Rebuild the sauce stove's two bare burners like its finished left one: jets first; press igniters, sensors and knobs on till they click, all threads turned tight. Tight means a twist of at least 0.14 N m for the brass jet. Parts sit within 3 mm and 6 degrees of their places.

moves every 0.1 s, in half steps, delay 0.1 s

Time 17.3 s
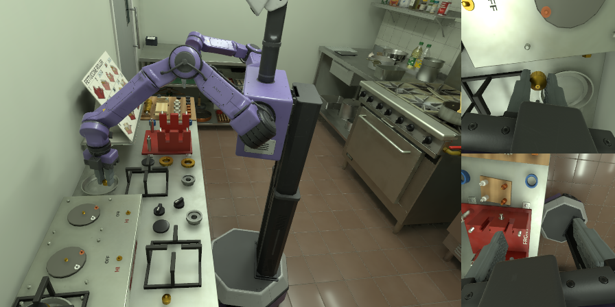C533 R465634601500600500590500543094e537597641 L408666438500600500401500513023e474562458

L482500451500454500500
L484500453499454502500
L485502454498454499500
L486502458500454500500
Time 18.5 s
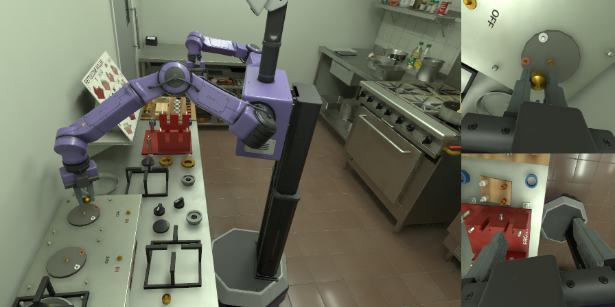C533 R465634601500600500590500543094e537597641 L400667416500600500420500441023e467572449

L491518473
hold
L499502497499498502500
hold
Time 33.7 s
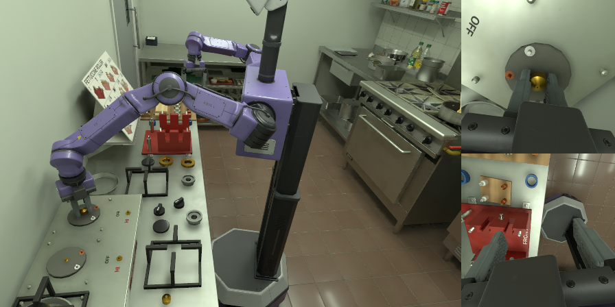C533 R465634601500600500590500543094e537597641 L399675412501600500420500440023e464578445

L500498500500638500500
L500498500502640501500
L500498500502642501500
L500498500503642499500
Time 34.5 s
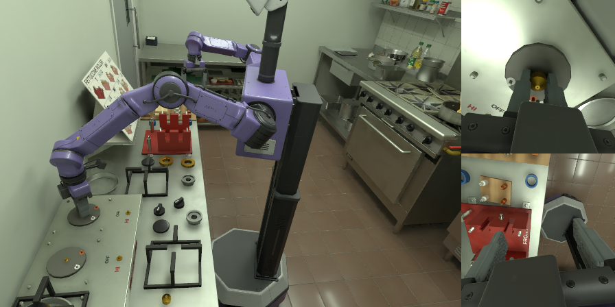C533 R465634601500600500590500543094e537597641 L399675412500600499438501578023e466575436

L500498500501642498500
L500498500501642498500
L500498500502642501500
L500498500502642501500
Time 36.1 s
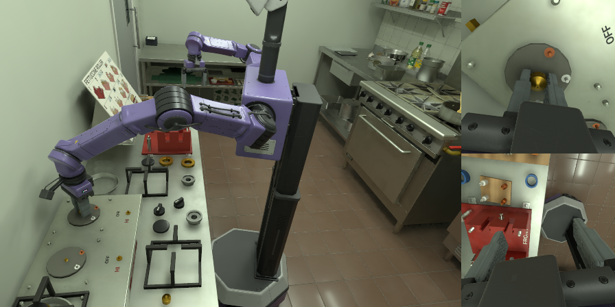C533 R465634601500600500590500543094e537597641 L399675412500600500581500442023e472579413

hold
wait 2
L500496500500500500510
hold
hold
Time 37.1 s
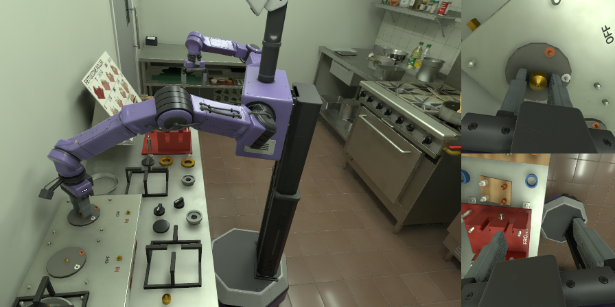C533 R465634601500600500590500543094e537597641 L399675412500600500582500443033e472579413

L502502501500410500500
L500500500500380500500
L500500500500364500500
L500500500498358499500
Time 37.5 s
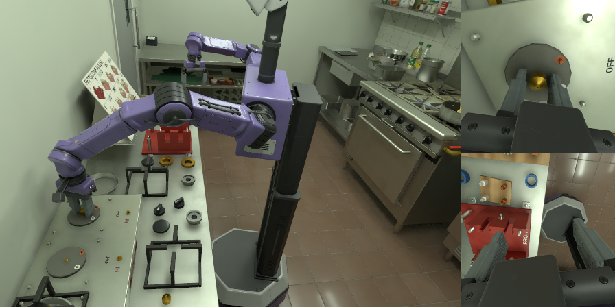C533 R465634601500600500590500543094e537597641 L399675412500600500600500491033e471577417

L500500500498356499500
L500500500498356499500
L500500500500358500500
L500500500500358500500
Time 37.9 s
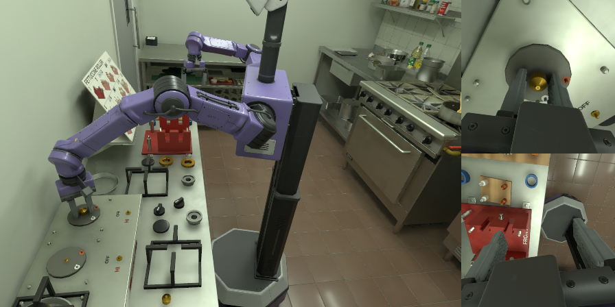C533 R465634601500600500590500543094e537597641 L399675412501600500574500567033e469575424

L501500498500358500500
L500498500500358500500
L500498500500358500500
L500498500498358499500
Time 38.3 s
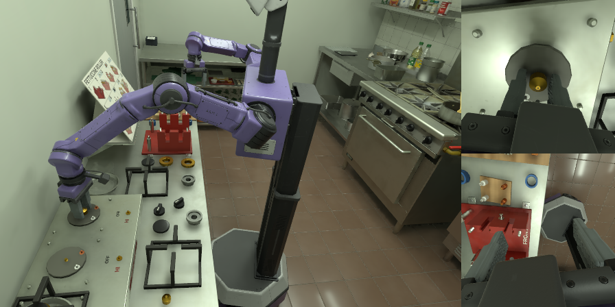C533 R465634601500600500590500543094e537597641 L398675412500600500502500600033e467575430

L502500501498356499500
L500500500498356499500
L500500500499356502500e491508541
L500500500499358502500
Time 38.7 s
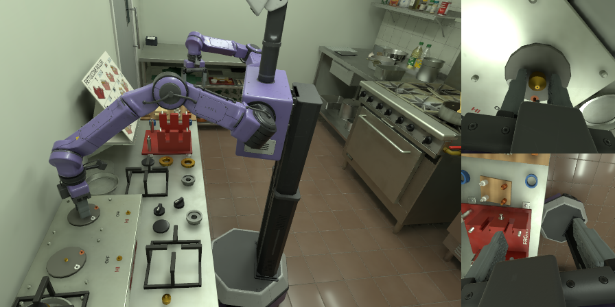C533 R465634601500600500590500543094e537597641 L399675412501600500428501569033e465576436

L500500500499358502500
L500500500500358500500
L501500498500356500500
L501500498500372500500
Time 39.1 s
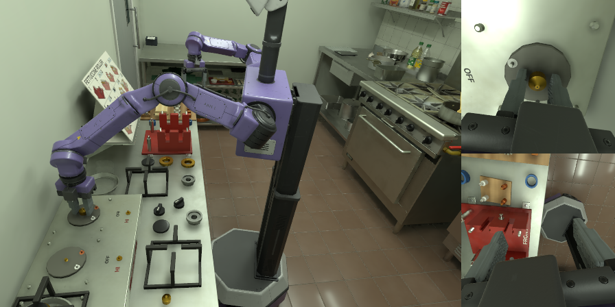C533 R465634601500600500590500543094e537597640 L399675412500600500400500494033e464577442

L500500500500400500500
L502500501500432500500
L500500500500458500500
L500500500500476500500
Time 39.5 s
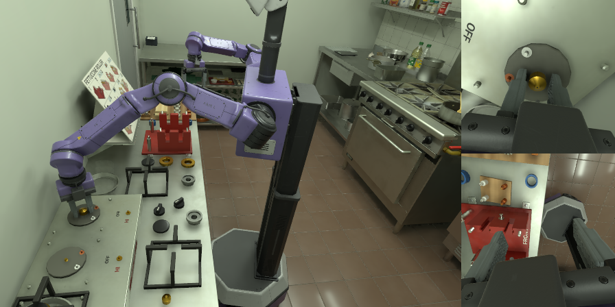C533 R465634601500600500590500543094e537597641 L399675412500600500419500442033e464579445

L500500500500488500500
hold
hold
L500498500500500500467
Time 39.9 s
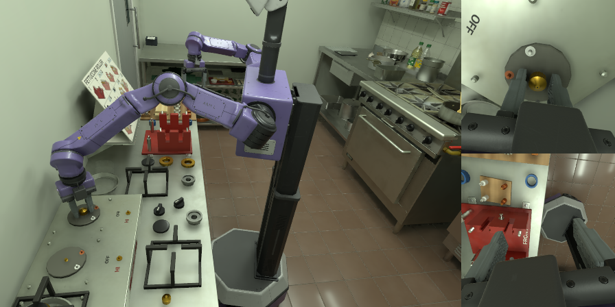C533 R465634601500600500590500543094e537597641 L399675412500600500424500435033e463579445

hold
hold
hold
L500500500500524500500
L500500500500568500500
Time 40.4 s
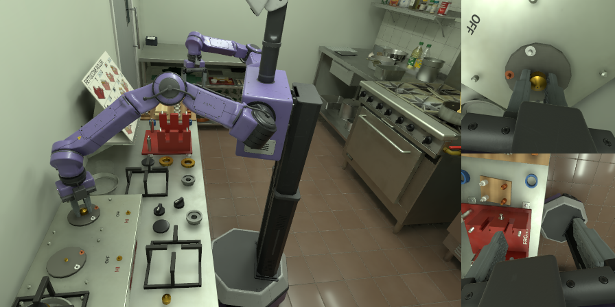C533 R465634601500600500590500543094e537597641 L399675412500600500424500435023e463579446

L500500500500608500500e503492486
L500500500500632500500
L500500500500638500500
L500500500500642500500
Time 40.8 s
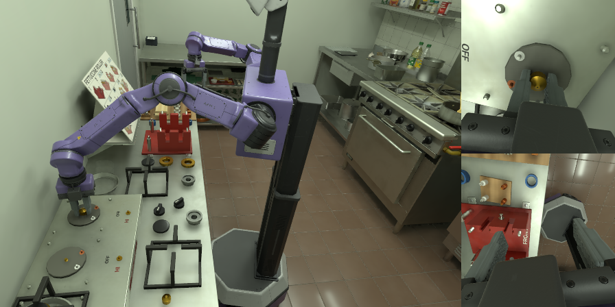C533 R465634601500600500590500543094e537597641 L399675412500600500402500479023e464578444

L500500500500642500500
L500500500500642500500
L500500500503640499500
L500500500501640498500
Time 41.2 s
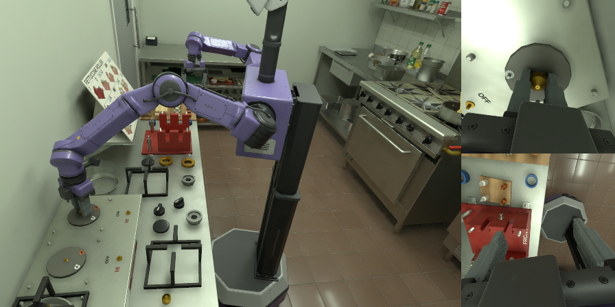C533 R465634601500600500590500543094e537597641 L399675412500600499417500556023e465576439

L500500500501642498500e508496469
L500500500500642500500
L500498500501642498500
L500498500501640498500
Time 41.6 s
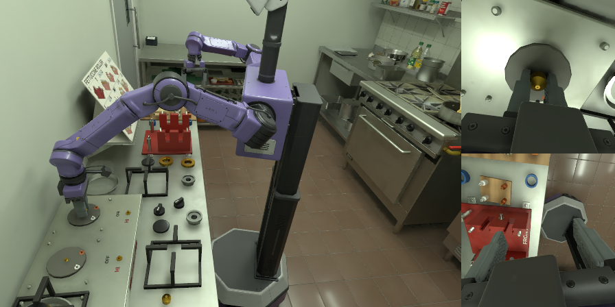C533 R465634601500600500590500543094e537597641 L399675412500600499484501599023e466575433

L500498500501640498500
L500498500502640501500
L500498500502642501500
L500498500503642499500
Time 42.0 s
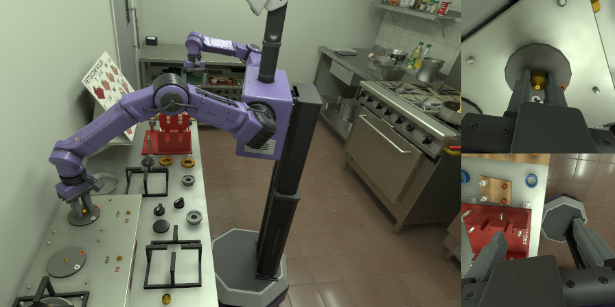C533 R465634601500600500590500543094e537597641 L399675412500600499568500573023e468575425

L500498500503642499500
L500498500503640499500
L500498500503640499500
L500498500500640500500
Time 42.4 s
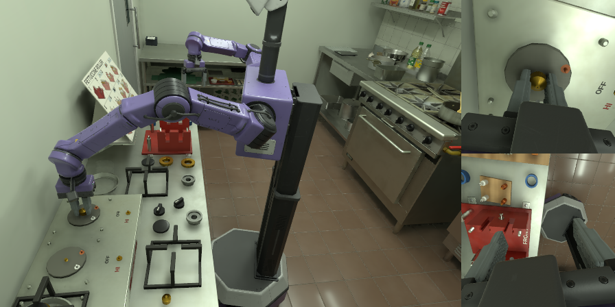C533 R465634601500600500590500543094e537597641 L399675412500600500600500501023e470577418

L500498500500618500500
L500498500500574500500
hold
hold
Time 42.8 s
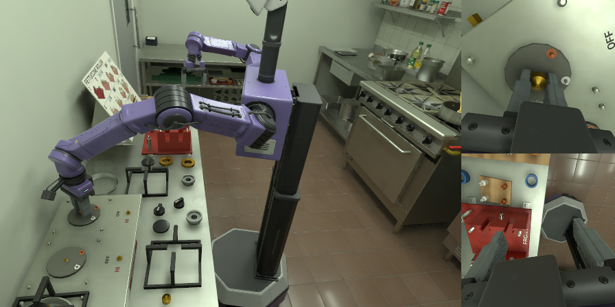C533 R465634601500600500590500543094e537597641 L399675412500600500583500445023e472578414

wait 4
L500496500
hold
hold
L500496500500500500510
hold
hold
hold
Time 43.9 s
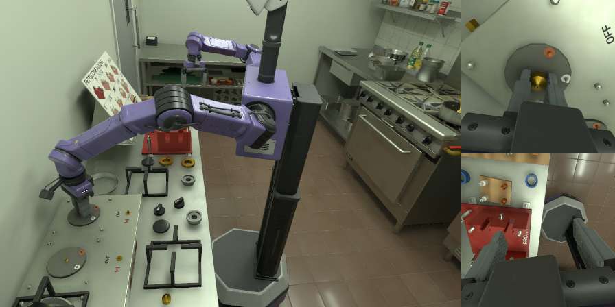C533 R465634601500600500590500543094e537597641 L399675412500600500581500442023e472578414

hold
hold
L502502501500492500500
L500502500500478500500
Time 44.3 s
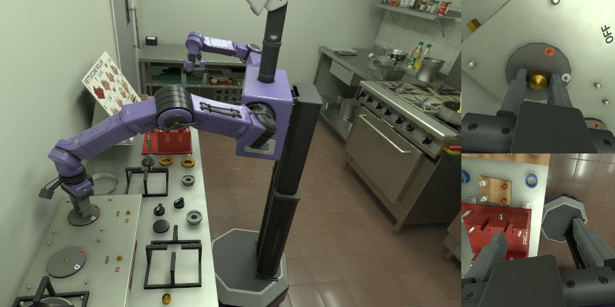C533 R465634601500600500590500543094e537597641 L399674412500600500581500442033e472578414

L500502500500446500500
L500500500500410500500
L500500500500380500500
L500500500500364500500
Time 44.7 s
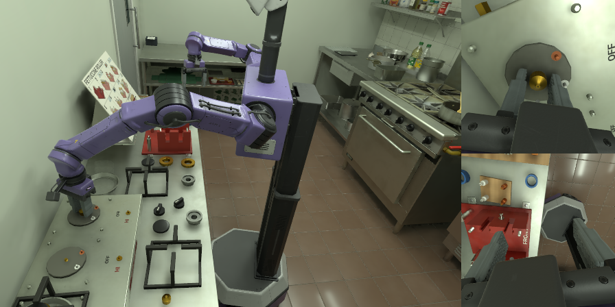C533 R465634601500600500590500543094e537597641 L399675412500600500596500472033e471578416

L500500500500358500500
L500500500500356500500
L500500500500356500500
L500500500500358500500
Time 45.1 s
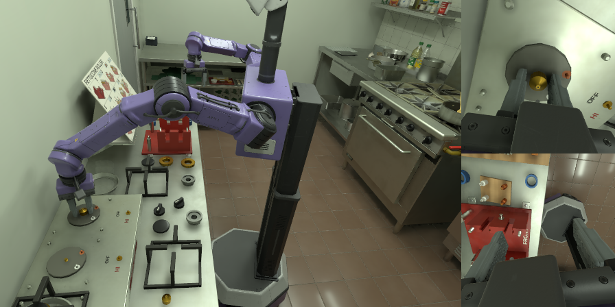C533 R465634601500600500590500543094e537597641 L399675412500600500586500551033e469576422

L502500501498358499500
L500500500498358499500
L500500500500358500500
L500498500500358500500
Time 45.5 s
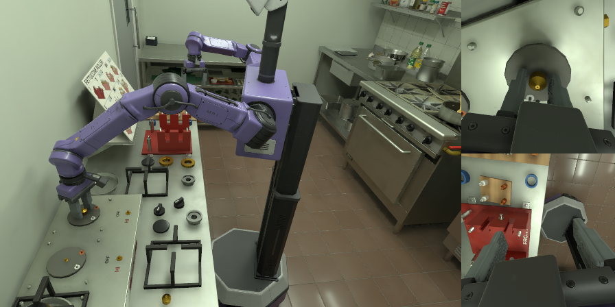C533 R465634601500600500590500543094e537597641 L399675412501600500522500598033e467575429

L501498498500356500500
L501500498500356500500
L500500500500356500500e491508541
L500500500500358500500
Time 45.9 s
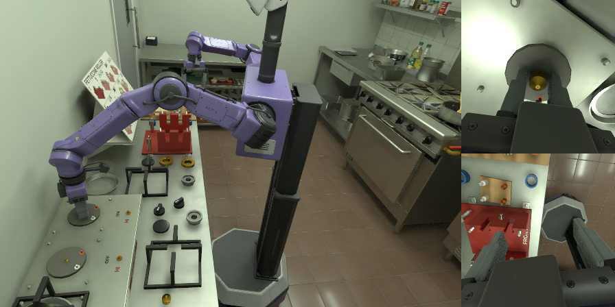C533 R465634601500600500590500543094e537597641 L399675411500600500443500582033e466575435

L500500500498358499500
L500500500498358499500
L500500500498358499500
L500500500499356502500
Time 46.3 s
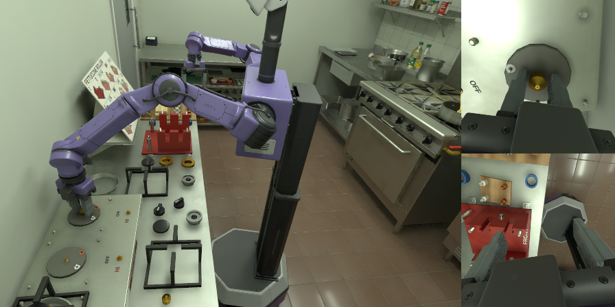C533 R465634601500600500590500543094e537597641 L399675412501600500401501515033e464577441

L500498500499372502500
L502500501500398500500
L500500500500432500500
L500500500500458500500
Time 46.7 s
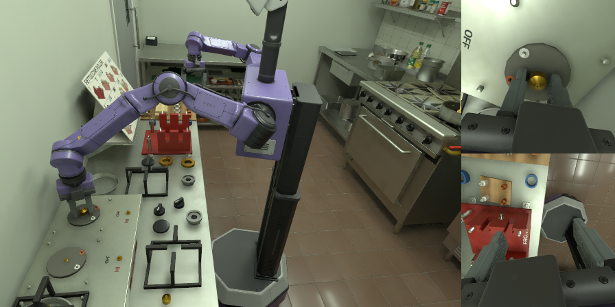C533 R465634601500600500590500543094e537597641 L399675412500600500415500447033e464578445

L500500500500476500500
hold
hold
hold
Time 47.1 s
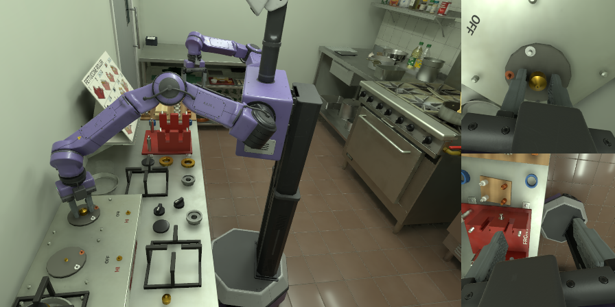C533 R465634601500600500590500543094e537597641 L399675412501600500424501435033e463579446

L500500500500500500467
hold
hold
hold
L500500500500524500500
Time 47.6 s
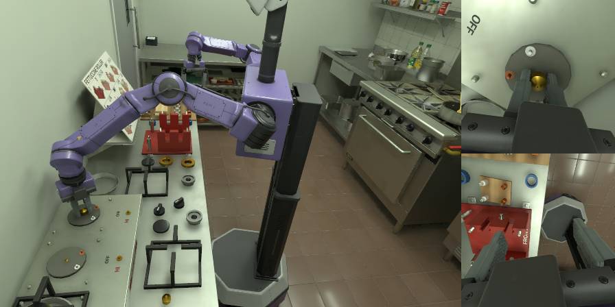C533 R465634601500600500590500543094e537597641 L399675412501600500424501435023e463579446

L500500500500568500500
L500500500500608500500e502494488
L500500500500632500500
L500500500500638500500
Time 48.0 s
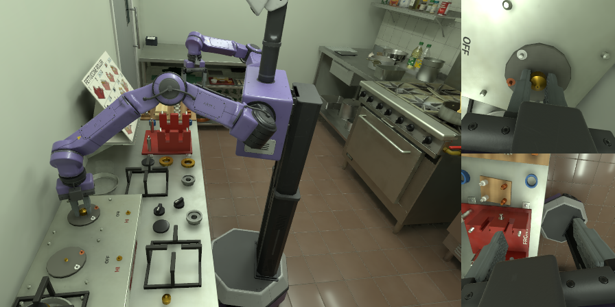C533 R465634601500600500590500543094e537597641 L399675412501600500405501469023e464578444

L500500500500642500500
L500500500502642501500
L500500500503642499500
L500500500503640499500
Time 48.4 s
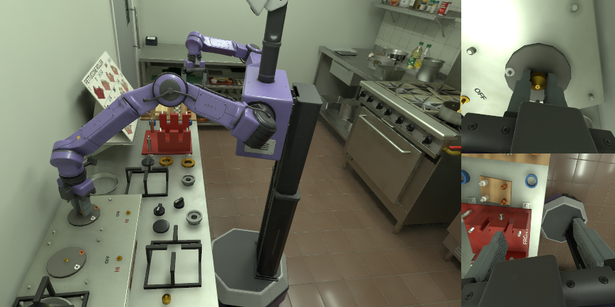C533 R465634601500600500590500543094e537597641 L399675412500600499412501548023e465576440

L500500500500640500500
L500498500500640500500
L500498500500642500500e508496469
L500498500503642499500
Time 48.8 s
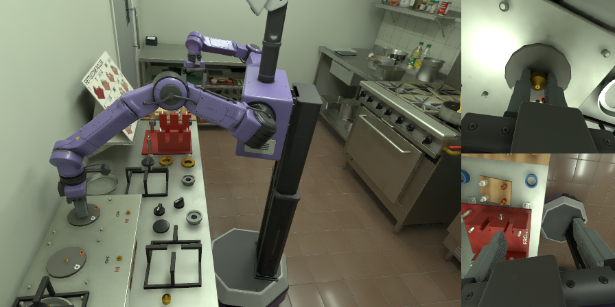C533 R465634601500600500590500543094e537597641 L399675412500600499474501596023e466575434

L500498500501642498500
L500498500501642498500
L500498500502640501500
L500498500502640501500
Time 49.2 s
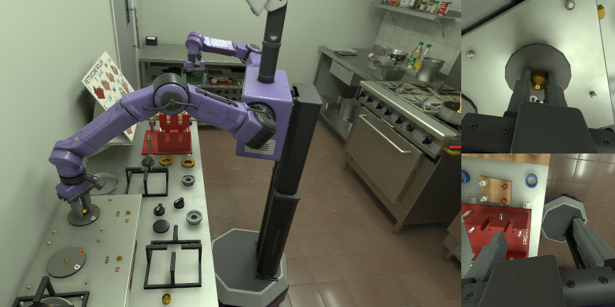C533 R465634601500600500590500543094e537597641 L399675412501600499561500579023e468575427

L500498500503640499500
L500498500503642499500
L500498500501642498500
L500498500501642498500
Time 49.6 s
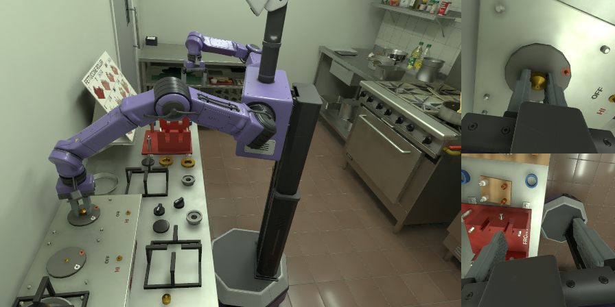C533 R465634601500600500590500543094e537597641 L399675412500600500598500521023e469576422

L500498500500640500500
L500498500503616499500
L500498500503574499500
hold
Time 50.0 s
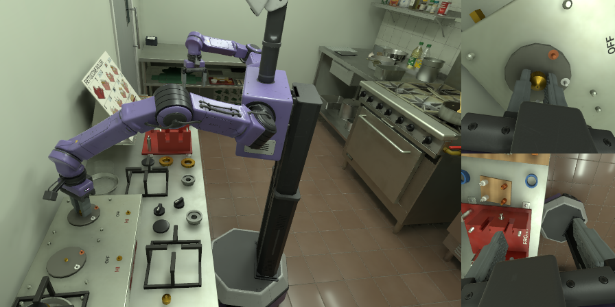C533 R465634601500600500590500543094e537597641 L399675412501600500584500445023e471579414

hold
hold
hold
L500498500500500500511
hold
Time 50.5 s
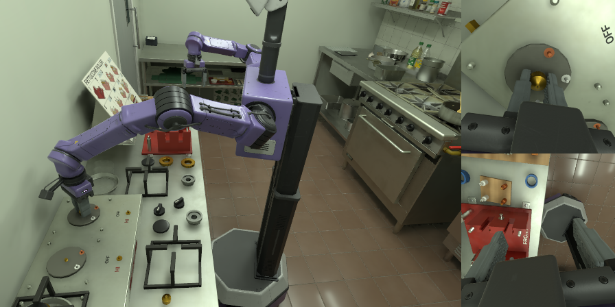C533 R465634601500600500590500543094e537597641 L399675412501600500581500441023e472579414

hold
hold
L500500500500490500500
L500502500500476500500
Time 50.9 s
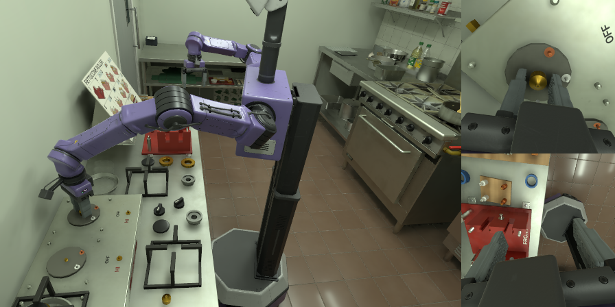C533 R465634601500600500590500543094e537597640 L399675412501600500582500442034e472579414

L500502500500446500500
L500502500498410499500
L500500500498380499500
L500500500498364499500
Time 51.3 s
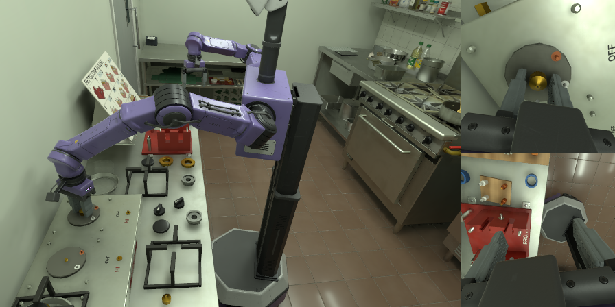C533 R465634601500600500590500543094e537597640 L399675412501600500596499472034e471578416

L500498500499358502500
L500500500499358502500
L500500500500356500500
L502500501500358500500
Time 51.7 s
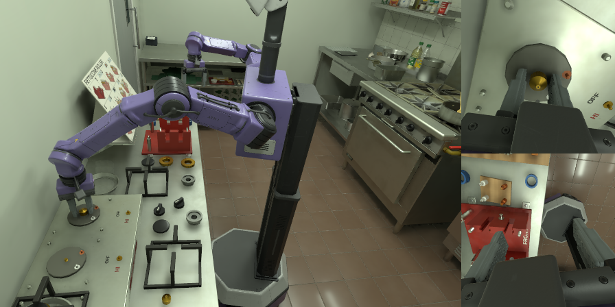C533 R465634601500600500590500543094e537597640 L399675412500600500581500559034e469575424

L500500500500356500500
L500500500498358499500
L500500500498356499500
L500498500500358500500
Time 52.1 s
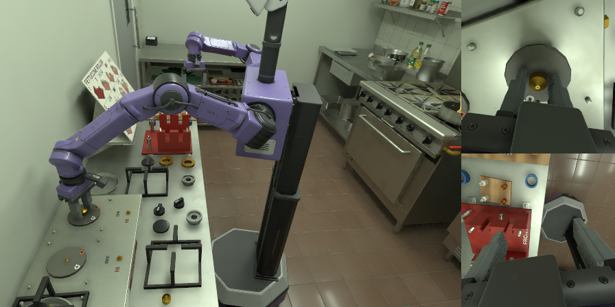C533 R465634601500600500590500543094e537597640 L399675412500600500522500598034e467575429

L501498498500358500500
L501500498500358500500
L501500498500358500500
L500500500500356500500e491508541
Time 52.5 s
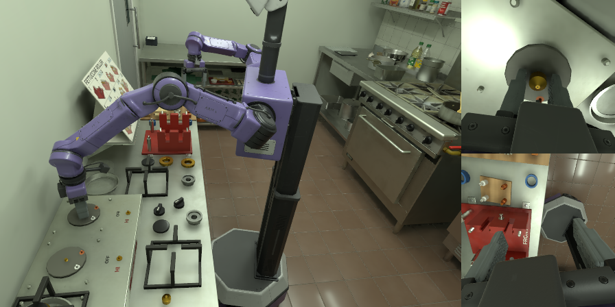C533 R465634601500600500590500543094e537597640 L399675411501600500443500583034e466576435

L500500500500356500500
L499500502498356499500
L500500500498358499500
L500500500497358501500
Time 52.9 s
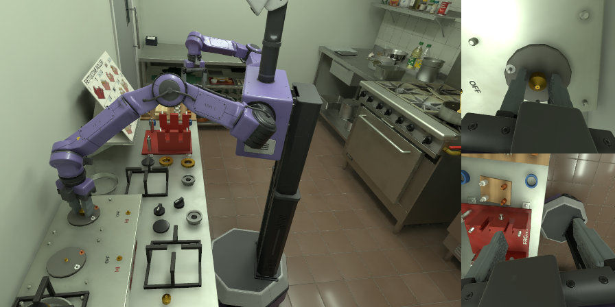C533 R465634601500600500590500543094e537597641 L399675412501600500400501504034e464578443

L500500500499372502500
L502500501499400502500
L500498500500432500500
L500500500500458500500
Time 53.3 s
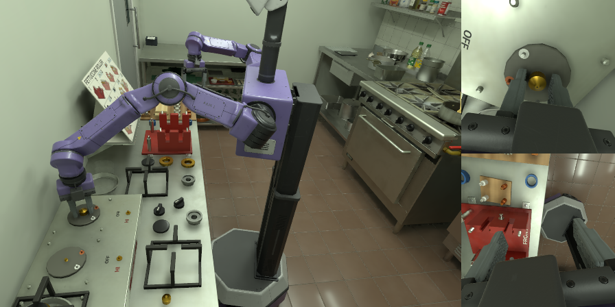C533 R465634601500600500590500543094e537597641 L399675412500600500415500448034e463579445

L500500500500476500500
L500500500500488500500
hold
hold
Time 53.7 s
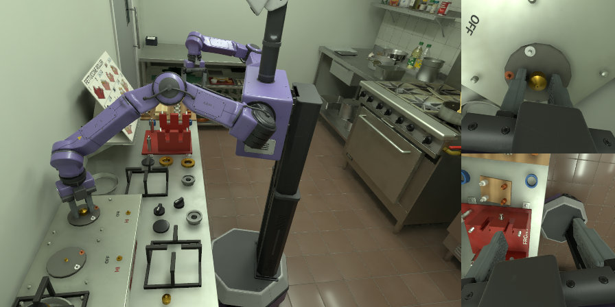C533 R465634601500600500590500543094e537597641 L399675412500600500424500436034e463579446

L501500498500500500467
hold
hold
hold
L500500500500524500500
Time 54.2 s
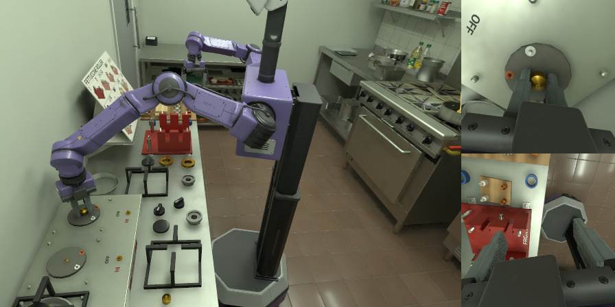C533 R465634601500600500590500543094e537597641 L399675412501600500424500435023e463579446

L500500500500568500500
L500500500500608500500e503494486
L500500500500632500500
L501500498500638500500
